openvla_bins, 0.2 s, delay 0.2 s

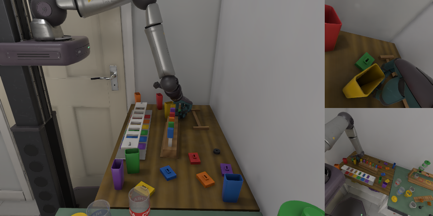R 92 42 1055, -1 91 41, 66 -31 69, 17, tips 15 32 123, 24 65 125, 6 63 124, -10 40 63, -21 39 57. Camera 493, 1 -91 -42

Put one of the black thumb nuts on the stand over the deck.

124 95 115 128 104 117 6 128 128 128 128 128 128 128 128 128 128 128 126 127 128 127
